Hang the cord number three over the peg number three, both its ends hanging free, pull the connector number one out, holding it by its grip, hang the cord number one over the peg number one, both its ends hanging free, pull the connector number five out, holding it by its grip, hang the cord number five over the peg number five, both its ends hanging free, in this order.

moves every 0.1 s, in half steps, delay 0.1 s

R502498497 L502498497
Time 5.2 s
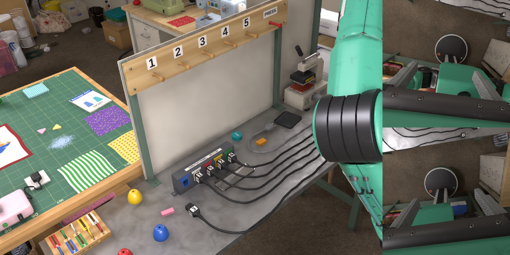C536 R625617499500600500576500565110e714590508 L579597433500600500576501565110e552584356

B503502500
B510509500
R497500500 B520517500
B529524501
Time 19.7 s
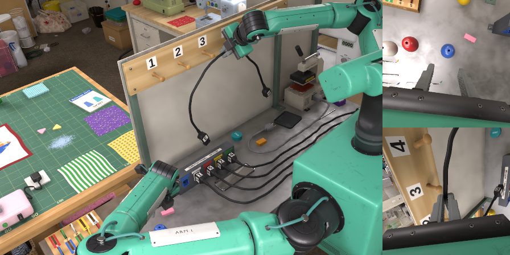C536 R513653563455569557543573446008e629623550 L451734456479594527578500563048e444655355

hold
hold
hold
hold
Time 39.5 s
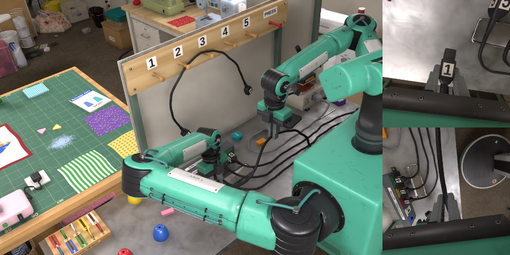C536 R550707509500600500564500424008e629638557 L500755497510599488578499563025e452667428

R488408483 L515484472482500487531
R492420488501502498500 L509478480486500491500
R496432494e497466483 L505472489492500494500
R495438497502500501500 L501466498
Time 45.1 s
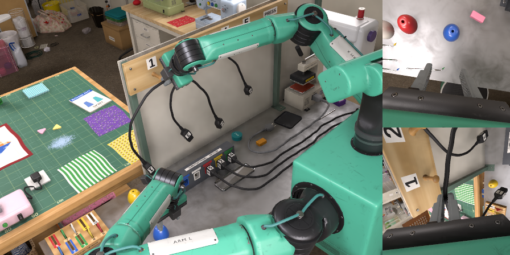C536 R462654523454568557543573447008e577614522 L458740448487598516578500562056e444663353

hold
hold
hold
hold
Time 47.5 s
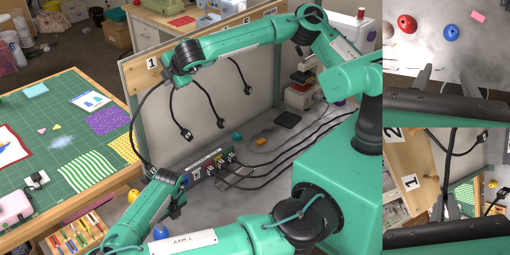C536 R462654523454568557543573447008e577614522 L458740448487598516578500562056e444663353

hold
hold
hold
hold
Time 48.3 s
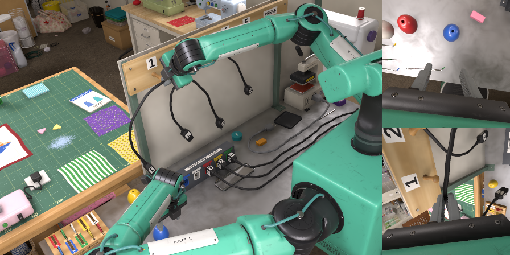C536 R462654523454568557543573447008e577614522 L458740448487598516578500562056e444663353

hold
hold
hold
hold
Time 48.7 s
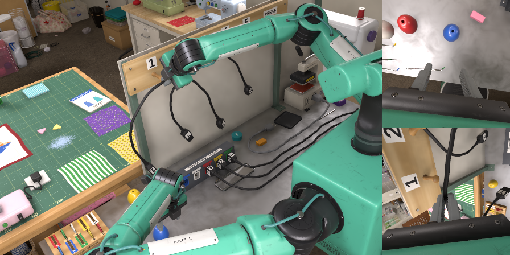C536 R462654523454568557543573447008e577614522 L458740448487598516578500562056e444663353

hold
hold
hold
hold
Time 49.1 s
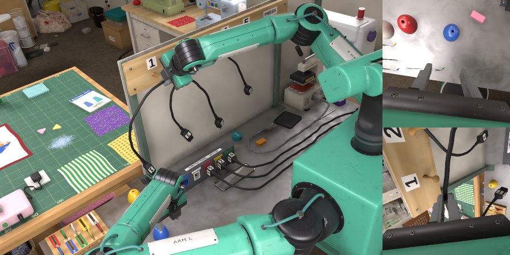C536 R462654523454568557543573447008e577614522 L458740448487598516578500562056e444663353

hold
hold
hold
hold
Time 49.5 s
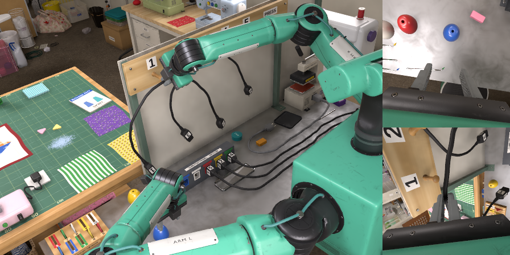C536 R462654523454568557543573447008e577614522 L458740448487598516578500562056e444663353

hold
hold
hold
hold
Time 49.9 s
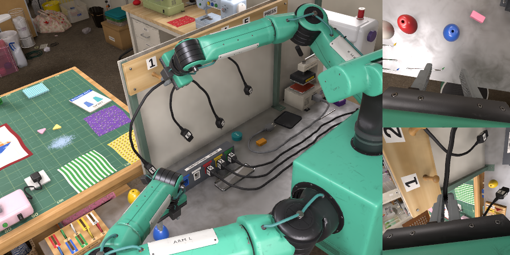C536 R462654523454568557543573447008e577614522 L458740448487598516578500562056e444663353

hold
R499498506
R494498513
R487498518
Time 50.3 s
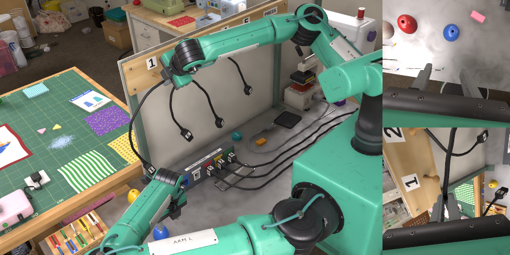C536 R462654523454568557543573447008e577614522 L458740448487598516578500562056e444663353

R483498523
R482498525
R484498526
R484496526
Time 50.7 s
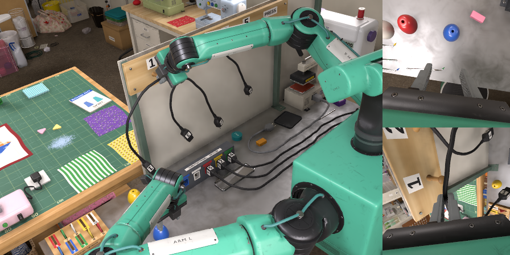C536 R458654528454568557543573447008e574617521 L458740448487598516578500562056e444663353

R483496527
R484498526
R485502524
R489506519
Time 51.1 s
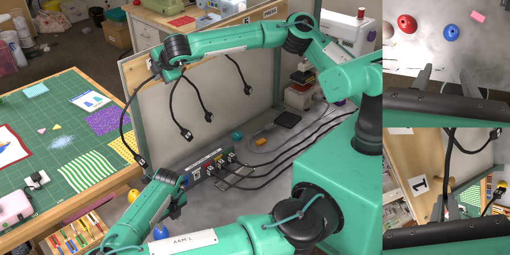C536 R453654534454568557543573447008e570620521 L458740448487598516578500562056e444663353

R495512511
R501512503
R503510499
hold
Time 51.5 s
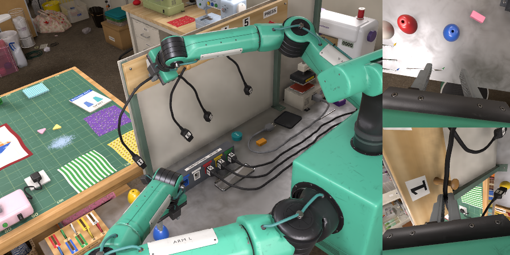C536 R450657537454568557543573447008e569622521 L458740448487598516578500562056e444663353

hold
hold
hold
hold
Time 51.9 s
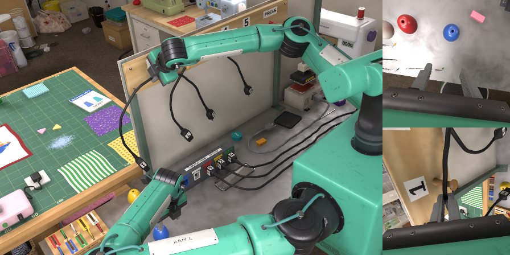C536 R450658537454568558543573447008e568623521 L458740448487598517578500562056e444663353

hold
hold
hold
hold
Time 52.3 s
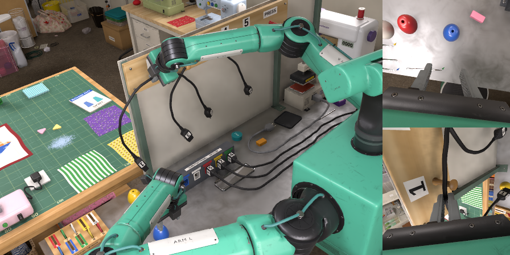C536 R450658537454568558543573447008e568623521 L458740448487598516578500562056e444663353

hold
hold
hold
hold
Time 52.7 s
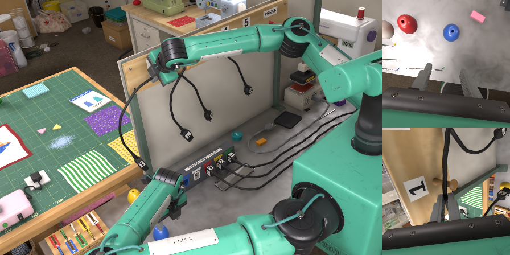C536 R450658537454568558543573447008e568623521 L458740448487598516578500562056e444663353

L503498499
hold
hold
hold
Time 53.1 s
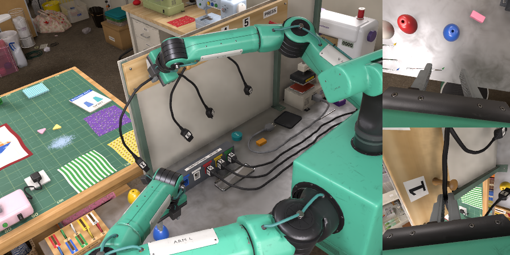C536 R450658537454568558543573447008e568623521 L458740448487598516578500562056e444663352

hold
hold
hold
hold
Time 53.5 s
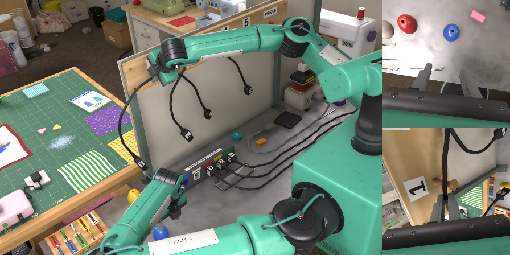C536 R450658537454568558543573447008e568623521 L458740448487598516578500562056e444663352

hold
R503500499497500501520
hold
hold
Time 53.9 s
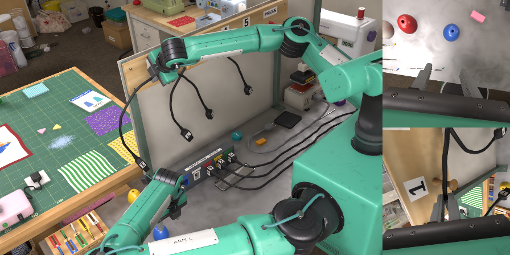C536 R450658537454568557543573447021e568623521 L458740448487598516578500562056e444663352

hold
hold
R508494497
R511490490
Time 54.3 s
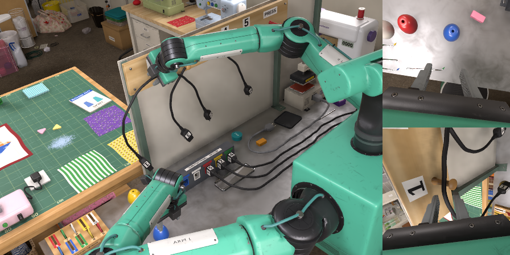C536 R450658537454568557543573446028e569623521 L458740448487598516578500562056e444663352

R519486478
R531484466496500498497
R553492456494500495500e526474505
R572502454492502494500
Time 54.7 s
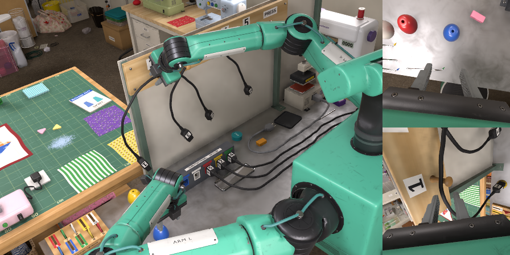C536 R454656532455569556543572446028e571620521 L458740448487598516578500562056e444663352

R588516468490502493500
R599530486488502492500
R602538499487502490500
R604540504487502490500
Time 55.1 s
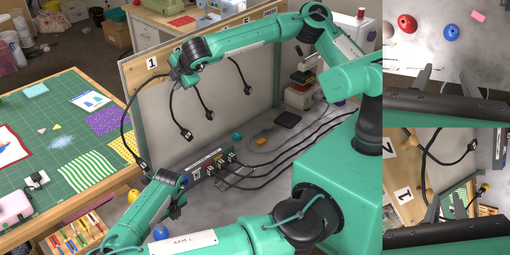C536 R472659525458575552546566441025e583615528 L458740448487598517578500562056e444663352

R605542502486500491500
R605540502489502490500
R607542503489502490500
R604542504487502490500e574514536
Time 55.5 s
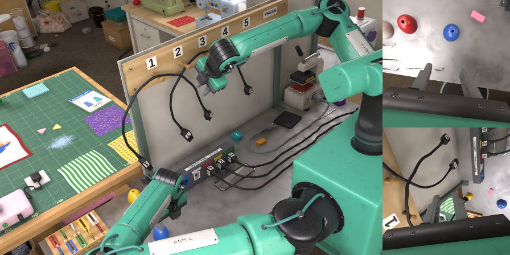C536 R494668526464582545549558435025e600616539 L458740448487598517578500562056e444663352

R599548506487502490500e571518533
R592556510487502490500e566526533 L504498502500500500492
R581568515488502492500 L509500513
R572578520488502492500 L519500531501500503500
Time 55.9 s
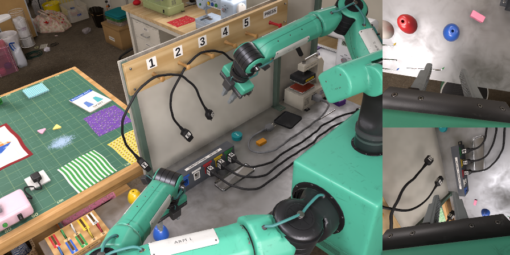C536 R515679528470588538552548430025e616620546 L459740448487598517578500562049e444663352

R568586525487500490500 L531502556505498504500
R563584525489500490500 L540504576506498505500e485490594
R564584523488502492500 L546506585506500505500e489490610
R565584521488502492500 L549504589508500506500
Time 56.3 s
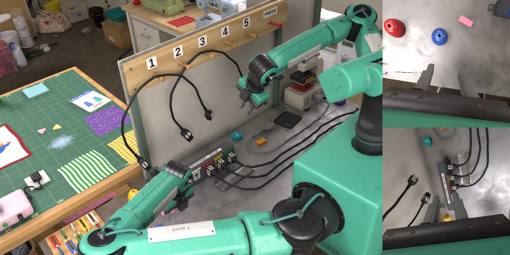C536 R530697533476592531555539426025e627631554 L464741460484597519578500563048e441662367

R565584521489502490500e549544518 L553504591508500506500
R565584521489500490500e544544514 L550504592508500506500
R562584522488500492500e545550512 L548504591508500506500
R562584522488502492500e544552509 L551506590508500506500
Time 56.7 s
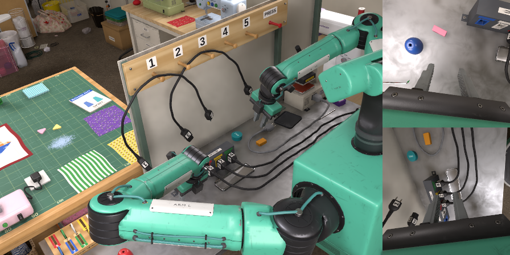C536 R546719539483596521557527422025e641644558 L476743483479595525578500563048e442662398

R563582520490502493500e548548507 L551504590508500506500
R563582520490500493500e545546503 L548504591508502506500
R563584520489500490500e539544502 L548504591508502506500
R562584522489502490500e535542501 L547506588510500507500
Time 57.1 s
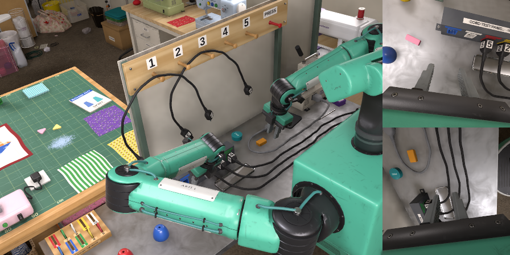C536 R558736543488598514557518420025e650652559 L485744502476592529578500563048e446663415

R561582520488502492500e534540498 L541514583510500507500
R561582520490502493500 L534524575508500506500
R560578519491500491500e535548496 L523536564508500506500
R555572519491500491500e533550495 L514544551508500506500
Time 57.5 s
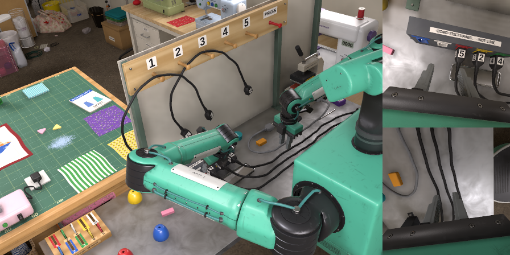C536 R572755549495600506557508418025e658661559 L494748521471589535578501563048e455667434

R541554512494502495500 L506538534
R525532507496502498500 L500524520504500502500
R513514501498500499500 L499510506
hold
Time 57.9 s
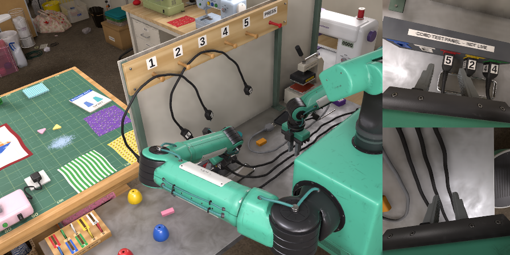C536 R581767552499600500556501417025e664669558 L496756530468587538577501563048e461673441

L499498497
hold
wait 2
R497498497 L498498495
R494498495 L496498494
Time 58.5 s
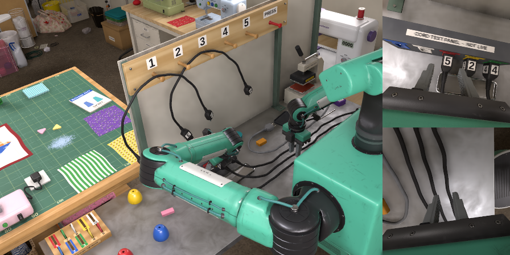C536 R582768552499600500557500418025e664669558 L496757530468587538578500563048e461674441

hold
hold
hold
R502508496 L499508502502500501500
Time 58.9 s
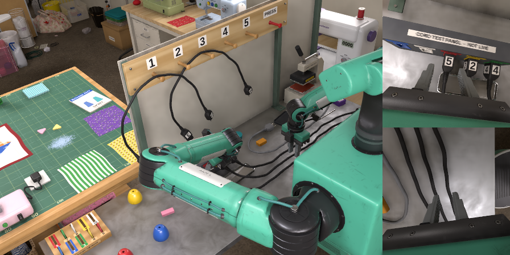C536 R581768552499600500557500418025e664669558 L496757530468587538578500563048e461674441

R504520495501500498500 L497520505
R507534494 L495532511
R507540494501502498500 L493538515503502499500
R504536495 L494536513
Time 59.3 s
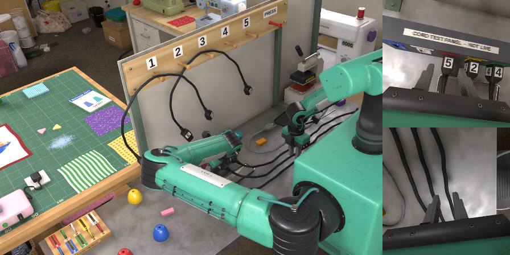C536 R582773552500600500557500418025e662671558 L495761532468587539577500563048e462677442

R502526496 L494532508
R500516496 L496524505500500500500
R502510496 L497514501
R501504498 L498506499
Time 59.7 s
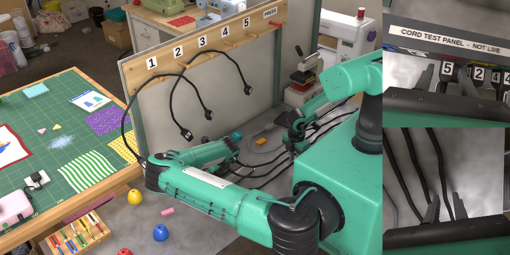C536 R582779551501600500556500417025e660674559 L494769534469586539578500563048e463681443

hold
hold
L499498497500500500460
L499498497500500500460
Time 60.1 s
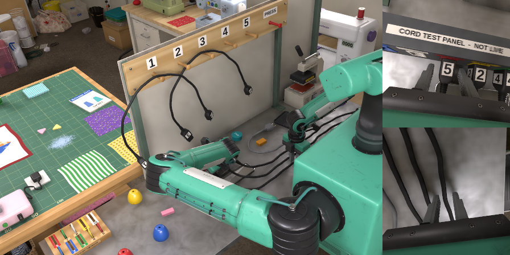C536 R582780551501600500556500417025e660674559 L494770535469586539578500563048e463682444

L499498497500500500460
L499498497500500500474
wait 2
L503498493
L509498486
L514498480
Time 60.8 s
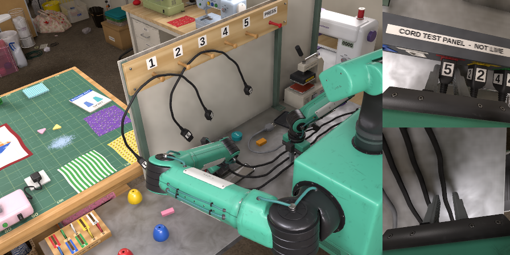C536 R582780551501600500556500417025e660674559 L494770535469586539578500563025e463682444

L519498473
L528498464
L534496456
L538492451
